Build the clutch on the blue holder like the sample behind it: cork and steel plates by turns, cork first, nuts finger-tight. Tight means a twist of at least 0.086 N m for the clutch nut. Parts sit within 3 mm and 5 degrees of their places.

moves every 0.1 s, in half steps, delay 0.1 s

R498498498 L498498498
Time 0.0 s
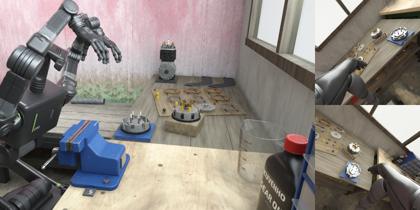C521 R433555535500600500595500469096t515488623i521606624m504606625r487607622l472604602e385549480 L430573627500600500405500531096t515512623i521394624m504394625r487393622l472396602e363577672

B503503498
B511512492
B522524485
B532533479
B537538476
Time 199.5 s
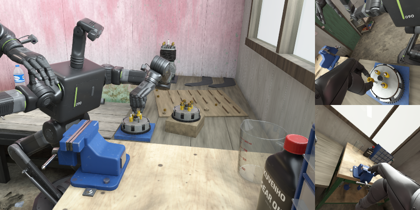C521 R408563459530594483582465454096t515488623i521606624m504606625r487607622l472604602e334587451 L481610522500600500579500561004t515468624i516442625m507455563r489458556l478458551e508596603

L498534502
L498530502
L498518502
L498506502
hold
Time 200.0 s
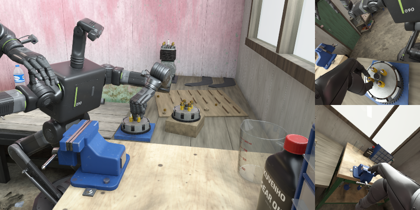C521 R408563459530594483582465454096t515488623i521606624m504606625r487607622l472604602e334587451 L481616522500600500579500561004t516467624i516442626m507455563r489458556l478458551e508599604

hold
L500500504t501494499i501505499
Lt500499500i500499500
L500500504t500501500
Lt500502500i500499500
L502496504t500502500i499498500
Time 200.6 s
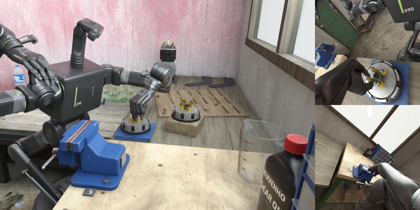C521 R408563459530594483582465454096t515488623i521606624m504606625r487607622l472604602e334587451 L481617522500600500579500561006t516469624i516440626m507455563r489458556l478458551e508600604

L502490504t500503500i499497500
L500472502t500505500i499492499m500501504r500500503l500501503
L498456502t500504500i500494499r500501504
L498442502t500501500m500502505r501503504l501502506
L500442502i500499500m500500506r500501505l500501503e500462490
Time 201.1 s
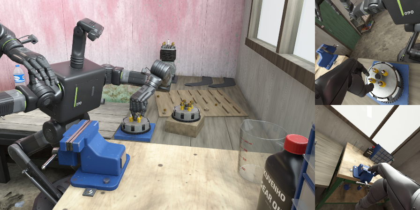C521 R408563459530594483582465454096t515488623i521606624m504606625r487607622l472604602e334587451 L481611522500600500579500561014t515474624i515433625m507456566r490458559l478459554e508596602

L498458502r500500504l500500503
Lm500499504r500500504l500500502
Lr500500502
Lm499500502r500500502l501500501
Lm499500502l501500501
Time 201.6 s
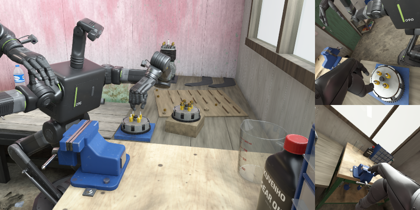C521 R408563459530594483582465454096t515488623i521606624m504606625r487607622l472604602e334587451 L481604522500600500579500561014t516473624i515432625m506457573r490459565l479460558e508592602

hold
L500498504m500500501
L500498506l500501501
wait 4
Lt499505501i499495501
Lt499516502i499482502
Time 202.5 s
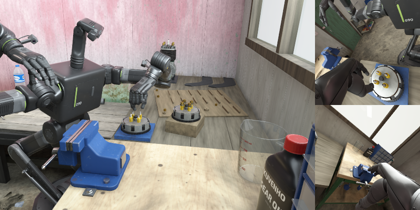C521 R408563459530594483582465454096t515488623i521606624m504606625r487607622l472604602e334587451 L481604522500600500579500561014t516473624i515432625m506457574r490459566l478461560e508592602

Lt500529501i500470500
Lt501531498i501470497
Lt500523496i501480496
Lt500512497
hold
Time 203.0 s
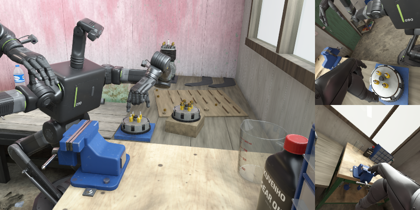C521 R408563459530594483582465454096t515488623i521606624m504606625r487607622l472604602e334587451 L481604522500600500579500561067t515509624i515396624m506457574r490459566l478461560e508592602

Li500499500
hold
hold
L500470502t500492502i500508502
L502440504500498500500t500487502i500514502
L511416514500492500500t500485500i500516498
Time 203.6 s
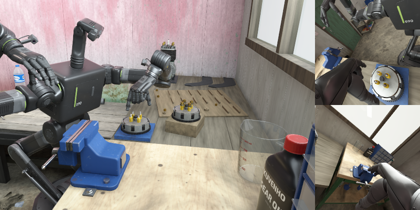C521 R408563459530594483582465454096t515488623i521606624m504606625r487607622l472604602e334588451 L481601522500600500579500561065t515508624i515399625m506457574r490459566l478461560e508591602

L521414529500482500500t500488495i500512493
L536436544500472500500t500490490i500511486
L547466556500464500500t501489484i501511485e509482568
L551490560500462500500t500491487i501510490e510496580
L553498560500460500500t500489492i501509496
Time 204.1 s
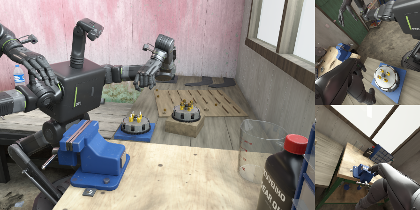C521 R408563459530594483582465454096t515488623i521606624m504606625r487607622l472604602e334587451 L489587531500600500565500576032t516487612i516422610m506457574r490459566l478461560e509583608

L551506560500460500500t500497498i500501499
L551508560500462500500t501495498i501504498m500500498r500500498l501499498
L553510560500460498500t501497499i501503500m500499500r500501500l501500500
L553510560500460500500i500503500m500500501r500500501
L551510560500460500500t500498500i500501501m500500501r500500501l500500501
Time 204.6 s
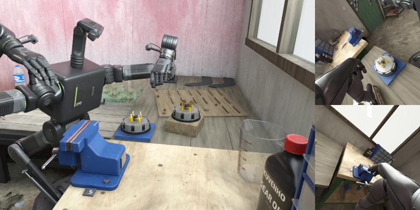C521 R408563459530594483582465454096t515488623i521606624m504606625r487607622l472604602e334588451 L502589545500600500535500594020t517478606i517430607m506456574r490460565l479461559e509585628

L551512560500462500500t500501500i500501500
L553512560500460500500t500499499i501504499m500500498r500500499l500500499e483504571
L553512560500460500500t500501500i500501500m500500499r500501500l501500500
L551512562500460500500t500499500i500499500m500500501r500500501l501500500
L551514560500460498500m500500501r500500501l500500501
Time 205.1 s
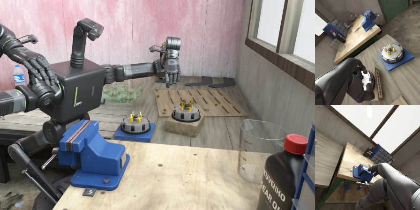C521 R408563459530594483582465454096t515488623i521606624m504606625r487607622l472604602e334588451 L516592561500600500498500600018t517477606i517431607m506457574r490460566l479461559e505587648

L553516560500460498500
L551516560500460500500
L551516560500462500500
L551516560500462500500
L551516560502460500500
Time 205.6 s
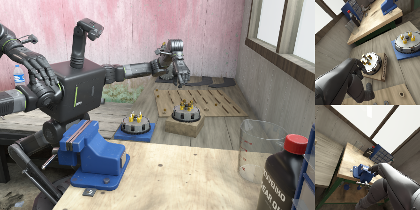C521 R408563459530594483582465454096t515488623i521606624m504606625r487607622l472604602e334588451 L530597576500600499465500594018t517476606i517430607m506456574r490460567l479461560e499589660

L551518558502460500500
L551526558500460498500
L551540556500462498500
L540568548500468500500e472512539
L528592535500478500500e470516539
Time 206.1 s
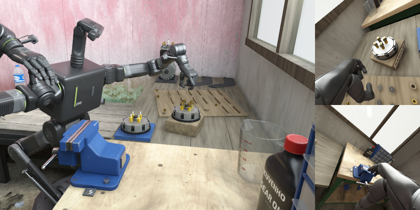C521 R408563459530594483582465454096t515488623i521606624m504606625r487607622l472604602e334588451 L542606589500600500437500577018t517476606i517430607m506456574r490460567l479461560e493592670

L513604519500488498500e473520531
L504600506e479520523
L498582500
L498558500500500500500
L498530500
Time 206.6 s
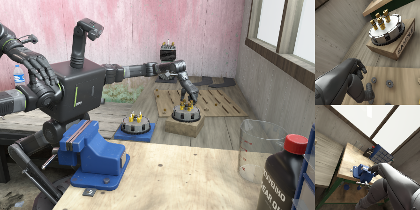C521 R408563459530594483582465454096t515488623i521606624m504606625r487607622l472604602e334588451 L544627591500600500433500574018t517476606i517430607m506456574r490460567l479461560e489595675

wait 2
L498498502
hold
L500504502
L500516500
L498524500
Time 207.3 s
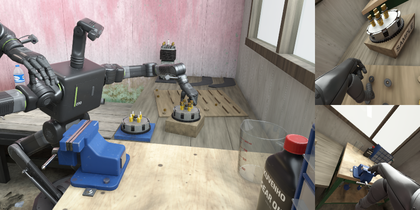C521 R408563459530594483582465454096t515488623i521606624m504606625r487607622l472604602e334588451 L544630591500600500432500574018t517476606i517430607m506456574r490460567l479461560e488596675

L498526500
L498518502
hold
hold
hold
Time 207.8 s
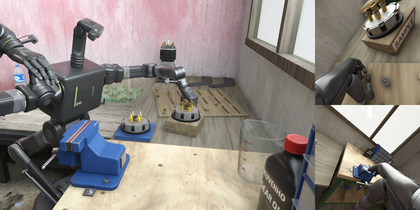C521 R408563459530594483582465454096t515488623i521606624m504606625r487607622l472604602e334588451 L544635591500600500432500574018t517476606i517430607m506456574r490460567l479461560e488597676

hold
hold
hold
L500498498
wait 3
Lt500498500i500502500
Lt500495500i500504500
Li500504500
Lt501497500i501504500
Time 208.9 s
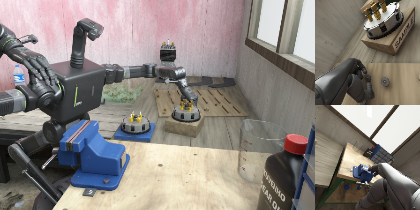C521 R408563459530594483582465454096t515488623i521606624m504606625r487607622l472604602e334588451 L544635591500600500432500574014t517473606i517433607m506457574r490460567l479461560e488597676

Lt501498500i501504500
Li500504500
Lt500498500i500504500
Lt500497500i500504500
Li500502500
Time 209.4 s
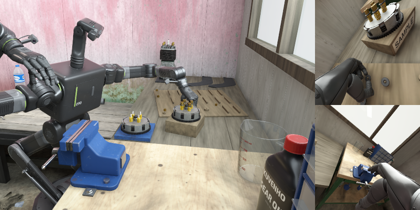C521 R408563459530594483582465454096t515488623i521606624m504606625r487607622l472604602e334588451 L544635591500600500432500574007t518470607i518438608m506457574r490460567l479461560e488597676

Lt500499499i500502499r500500499l500500499
L498498502t500498498i501503498m500500497r500500497l501500497
L498492502
L498482500t501496499i501505499m500500497r500500497l501500497
L498466500t500496499m500500497r500500497l500500497
L498448500i500505498m500500497r500500497
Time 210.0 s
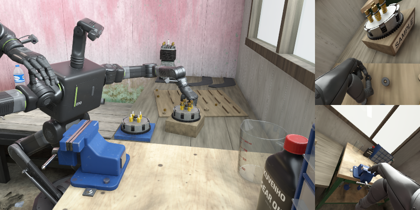C521 R408563459530594483582465454096t515488623i521606624m504606625r487607622l472604602e334588451 L544633591500600500432500574007t518469606i518439608m506457571r490460563l479461557e488597676

L500424500m500500497r500500497l500499498
L498406498m500500497r500500497l501499498
L485396487
L469398471m500500497r500499498l500499498e527472469
L446416452500502500500
